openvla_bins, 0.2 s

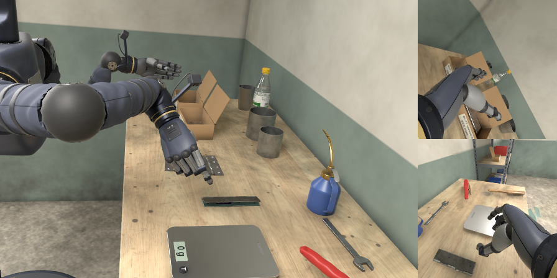R -7 72 887, 50 76 43, 16 40 -90, 46, tips 15 5 122, 15 88 123, 6 43 74, -10 41 66, -21 39 60. L -132 -260 1438, 95 25 -19, -24 20 -95, 96, tips 15 12 123, 21 -106 124, 4 -106 125, -13 -107 122, -28 -104 102. Camera 572, 10 -91 -41

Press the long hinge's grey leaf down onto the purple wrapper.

125 123 121 129 133 117 126 129 128 128 128 130 128 128 128 128 128 128 128 128 128 128 128 128 128 128 128 128 255 128 128 128 128 128 128 128 128 128 128 128 128 128 128 128
